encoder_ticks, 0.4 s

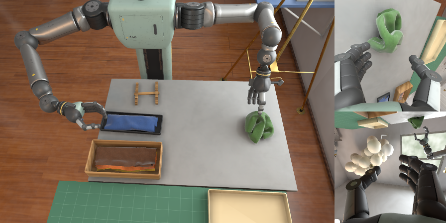R joints 79 67 -90 103 -3 40 -13, 592 -135 1002, 24 97 -9, -97 24 0, 39, tips 0 -30 145, 23 27 147, 0 27 147, -23 28 147. L joints 109 106 -92 118 -78 -3 -78, 433 548 908, 48 0 -87, 87 1 48, 85, tips 0 52 145, 23 -50 147, 0 -50 147, -23 -50 147. Torso joints 607. Base. Camera 1097 208 1870, -54 -6 -84, -6 100 -4
2945,2812,1018,3216,2016,2502,1901,39,0,-30,145,23,27,147,0,27,147,-23,28,147,3284,3248,999,3385,1163,2009,1164,85,0,52,145,23,-50,147,0,-50,147,-23,-50,147,607,0,0,2048

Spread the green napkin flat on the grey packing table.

2946,2813,1019,3216,2016,2502,1902,40,0,-29,145,23,28,147,0,27,147,-23,28,147,3182,3200,1024,3306,1198,2015,1130,85,0,52,145,23,-50,147,0,-50,147,-23,-50,147,606,0,0,2048
